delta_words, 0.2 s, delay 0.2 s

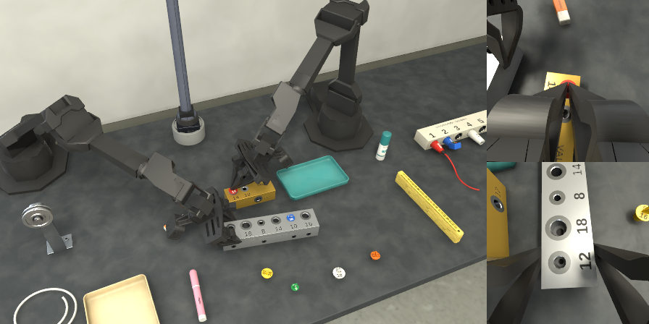R -29 859 620, 52 85 10, 19 0 -98, 56. L -29 839 750, -49 85 -20, -38 0 92, 1. Camera 1693, -1 71 71, 100 1 0

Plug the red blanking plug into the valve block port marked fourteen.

R right 0 tipaway 0 close 10 L down 5 tipaway 0 close 1
